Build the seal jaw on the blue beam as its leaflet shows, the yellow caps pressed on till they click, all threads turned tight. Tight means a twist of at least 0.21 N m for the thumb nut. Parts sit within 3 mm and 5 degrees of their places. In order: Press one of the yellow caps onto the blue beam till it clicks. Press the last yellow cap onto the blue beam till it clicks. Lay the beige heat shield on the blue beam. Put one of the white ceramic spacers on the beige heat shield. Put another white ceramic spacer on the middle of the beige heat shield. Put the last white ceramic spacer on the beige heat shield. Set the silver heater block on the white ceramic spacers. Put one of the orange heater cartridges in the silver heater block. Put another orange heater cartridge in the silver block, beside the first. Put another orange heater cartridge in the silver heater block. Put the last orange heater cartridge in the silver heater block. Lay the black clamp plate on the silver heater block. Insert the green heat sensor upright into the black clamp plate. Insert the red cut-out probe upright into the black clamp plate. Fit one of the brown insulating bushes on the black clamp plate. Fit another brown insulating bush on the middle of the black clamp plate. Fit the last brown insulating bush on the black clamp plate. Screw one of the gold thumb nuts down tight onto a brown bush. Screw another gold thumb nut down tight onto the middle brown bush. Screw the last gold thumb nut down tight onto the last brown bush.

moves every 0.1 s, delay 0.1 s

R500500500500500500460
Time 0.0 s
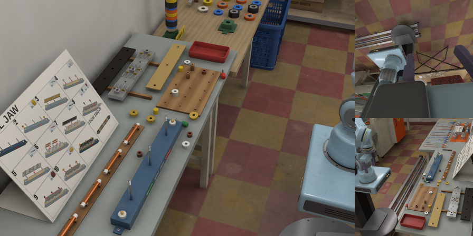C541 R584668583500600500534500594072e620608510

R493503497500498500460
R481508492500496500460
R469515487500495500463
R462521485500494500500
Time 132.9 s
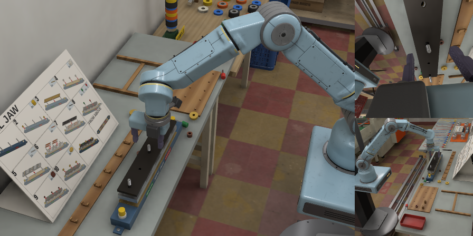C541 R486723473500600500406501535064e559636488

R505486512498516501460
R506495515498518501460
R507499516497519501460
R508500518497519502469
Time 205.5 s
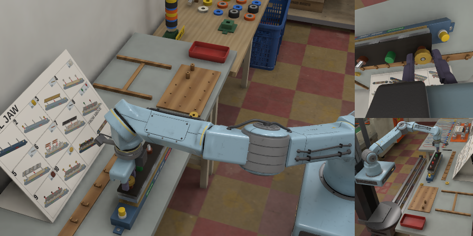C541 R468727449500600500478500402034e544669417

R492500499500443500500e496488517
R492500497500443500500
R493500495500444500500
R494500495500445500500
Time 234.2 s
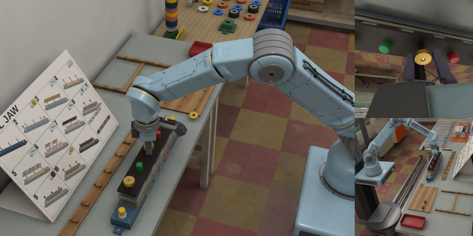C541 R479727472500600500494500600034e550637458

R507500505500443500500
R506500506500443500500
R504499507500443500500e504496519
R503500508500444500500e502498519
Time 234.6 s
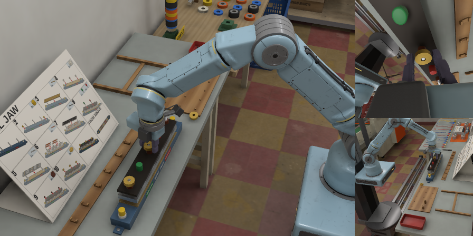C541 R483727474501600500414501551034e553634468

R501500508500444500500e501500521
R499500509500446500500e501502521
R497500508499447500500e500504520
R496501507499446500500
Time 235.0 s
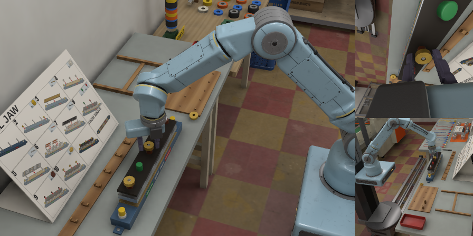C541 R483727477501600500405501470034e553634476

R495500505500451500500
R494499502500460500500
R496500500500475500500
R499501500500491500500
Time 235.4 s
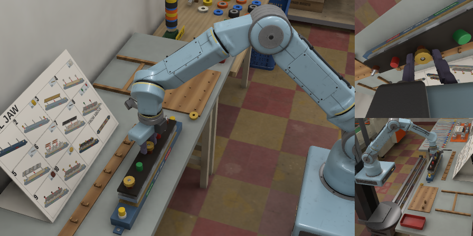C541 R481727479501600500449500414034e552636483

hold
hold
R501500499500515500484
R502500497500531500500
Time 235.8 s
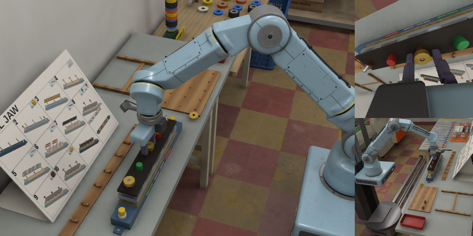C541 R481727479501600500456500410034e552637484

R504500496500543500500
R504500494500550500500
R503500494500553500500
R502500493500555500500
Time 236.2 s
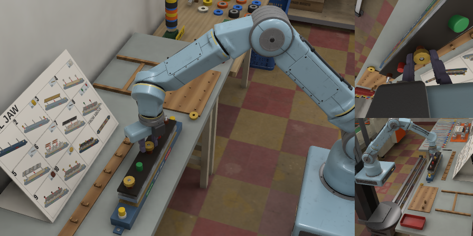C541 R482727478501600500413501451029e553635479

R500500493500555500500e499498477
R499500493500554500500e498500476
R497500493500554500500
R496500494500554500500
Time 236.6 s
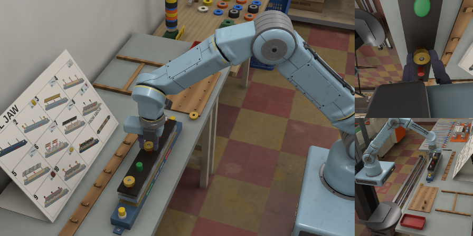C541 R483727475501600500402501521028e553634469

R495500495500553500500
R494500496500554500500
R493500498500554500500
R493500499500554500500
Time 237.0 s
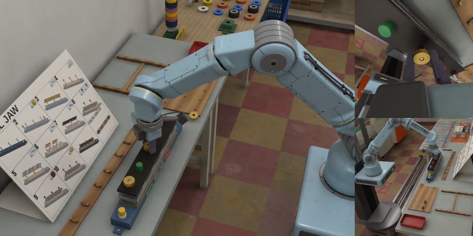C541 R481727473501600500458500591028e551636461

R493500501500553500500e493510479
R493500502500554500500
R493500504500555500500
R494500505500554500500
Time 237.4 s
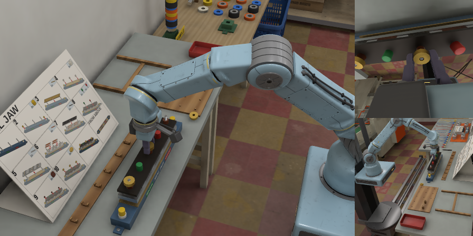C541 R478727473500600500537500593028e549640452

R495500506500553500500
R496500507500555500500
R498500507500554499500
R500500508500555499500e493515482
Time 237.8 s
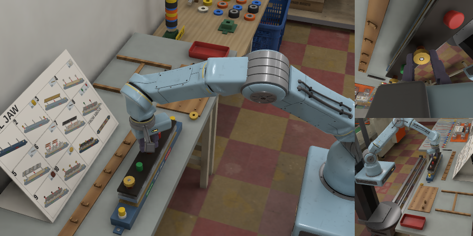C541 R476727475500600500593500536028e546645446

R501500508501554500500
R502501506501553500500
R503501506500554500500
R504501505500554500500
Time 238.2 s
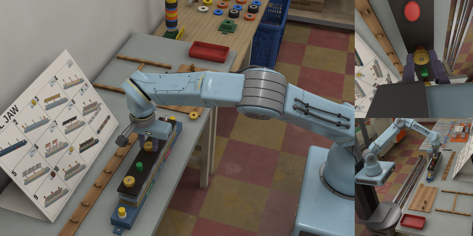C541 R476727478500600500589500455027e544651439

R505501504500554500500
R506501503500554500500e496519482
R506501502500554499500e495522481
R506501501500554499500
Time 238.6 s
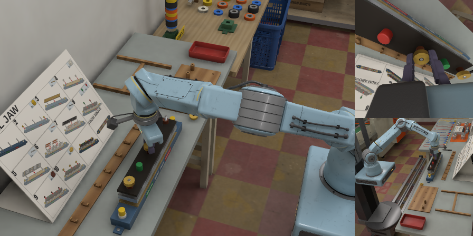C541 R478727479500600500528500404027e542658431

R506501500500554500500
R506501498501554500500
R505501497501554500500
R505501496500553499500
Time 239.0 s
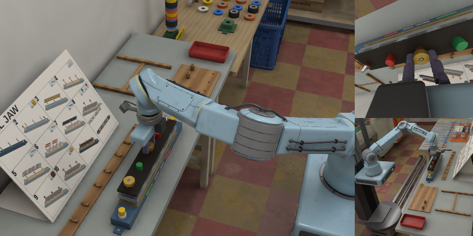C541 R481727479500600500449500414027e541667424

R504500496500547499500e496528487
R502500497501536499500e494532490
R501500498501521500500
R500500500501507500500
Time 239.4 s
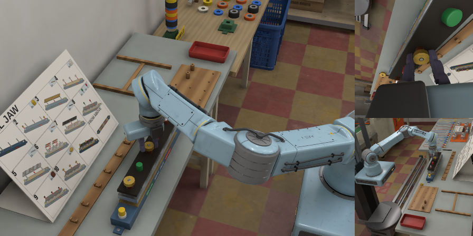C541 R482727477500600500408500461027e539679418

hold
hold
R501500503500485500510
R501500506500469500507
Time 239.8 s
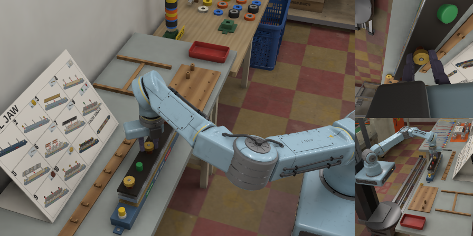C541 R482727477500600500404500473027e539680418

R499500507500457500500e502482508
R496501506501449500500
R494500505500446500500
R493499503500446500500
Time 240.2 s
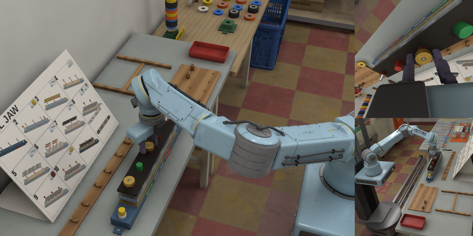C541 R482727479501600500437501423034e539673421

R492499502500445500500
R492500500500447500500
R492500499500446500500
R493500498500446500500e503483516
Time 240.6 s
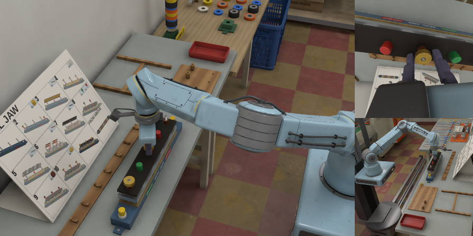C541 R478727480501600500513500401034e541662429

R494499496499447500500e503485515
R494499494499446500500
R495500493500446500500
R497500492500446500500
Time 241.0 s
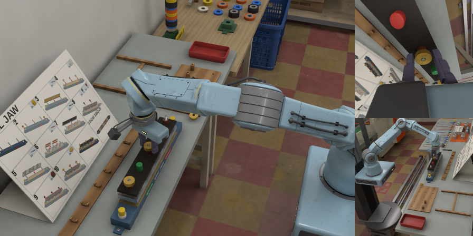C541 R476727479501600500576500435034e542655436

R499500492500445500500
R500499493500447500500
R502500492500446500500
R503500493500447500500e507488512
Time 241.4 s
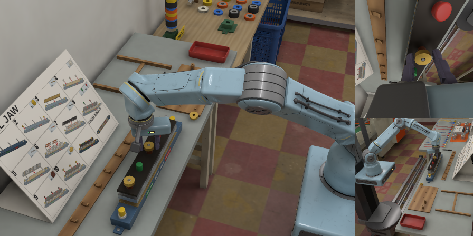C541 R475727476500600500599500511034e544648443

R505500494500447500500e507489512
R506500494500447500500e507488514
R507500496500445500500e507487516
R507499498500446500500e507488516
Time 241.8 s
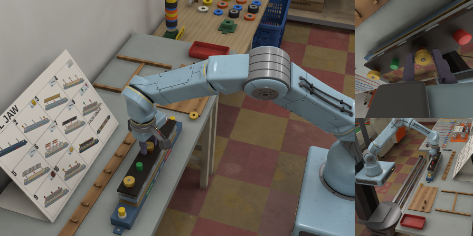C541 R477727472500600500551500586034e548642449

R508500499500447500500
R509500500500447500500
R508500503500446500500
R507500505500445500500
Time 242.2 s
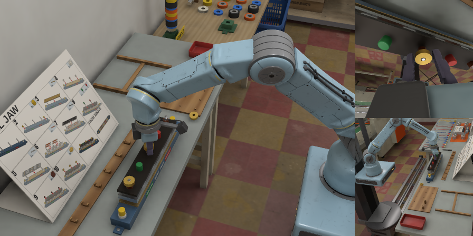C541 R480727472501600500472500596034e550637457

R506500505500446500500
R505499506500447500500
R503499507500447500500
R502500508500446500500e502498519
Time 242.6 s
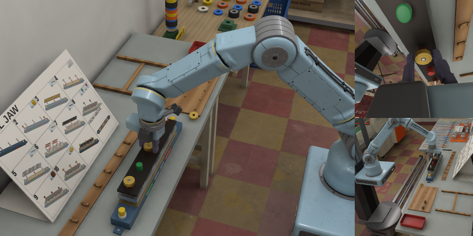C541 R483727474501600500415501553034e553634466

R500501508499446500500e501500519
R499500508499446500500
R497500508500447500500
R496500506500448500500
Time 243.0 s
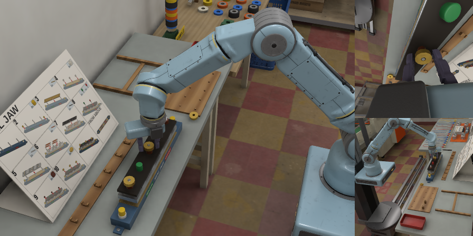C541 R483727477501600500403501474034e553634475

R495500503499454500500
R494500502499464500500
R496500500500479500500
hold
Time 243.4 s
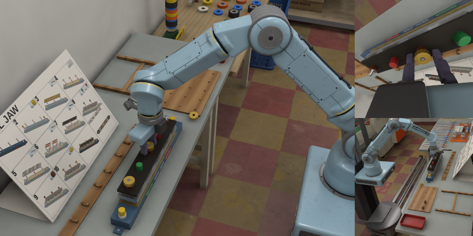C541 R481727479501600500451500413034e552636483

R500500500
hold
hold
hold
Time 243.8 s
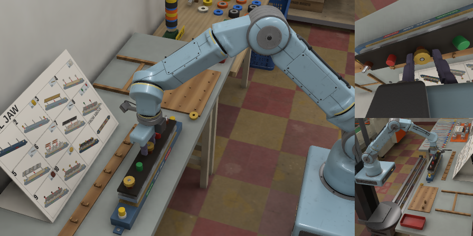C541 R481727479501600500456500410034e552637483

R502500498500515500483
R503500497500531500500
R504500496500543500500
R504500495500551500500
